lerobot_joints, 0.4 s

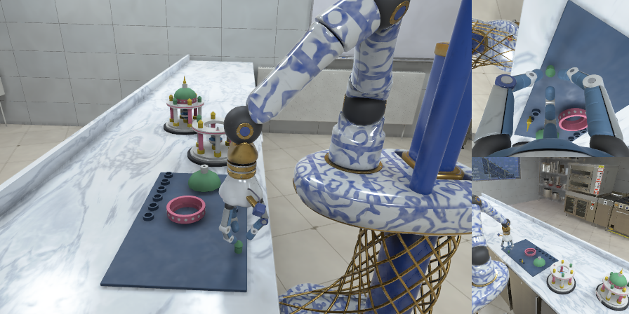R joints -73 39 -42 114 40 42 13, 384 269 61, 0 1 -100, 99 -12 0, 29, tips 0 -22 146, 20 11 146, -19 11 146. Torso joints 581. Base. Camera 389 849 509, 1 -91 -41, -100 -2 2
{"j1.pos": -73.2, "j2.pos": 39.3, "j3.pos": -42.3, "j4.pos": 114.1, "j5.pos": 40.5, "j6.pos": 42.0, "j7.pos": 12.9, "grip.pos": 20, "thumb_x.pos": 0.0, "thumb_y.pos": -22.4, "thumb_z.pos": 146.3, "index_x.pos": 19.5, "index_y.pos": 10.9, "index_z.pos": 146.4, "middle_x.pos": -19.5, "middle_y.pos": 11.0, "middle_z.pos": 146.2, "t1.pos": 581.2, "forward.pos": 0.0, "left.pos": 0.0, "turn_left.pos": 0.0}

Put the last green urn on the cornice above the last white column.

{"j1.pos": -72.0, "j2.pos": 41.0, "j3.pos": -40.7, "j4.pos": 114.2, "j5.pos": 41.8, "j6.pos": 40.2, "j7.pos": 11.8, "grip.pos": 20, "thumb_x.pos": 0.0, "thumb_y.pos": -21.6, "thumb_z.pos": 146.3, "index_x.pos": 18.9, "index_y.pos": 10.6, "index_z.pos": 146.3, "middle_x.pos": -20.0, "middle_y.pos": 11.6, "middle_z.pos": 146.1, "t1.pos": 581.1, "forward.pos": 0.0, "left.pos": 0.0, "turn_left.pos": 0.0}
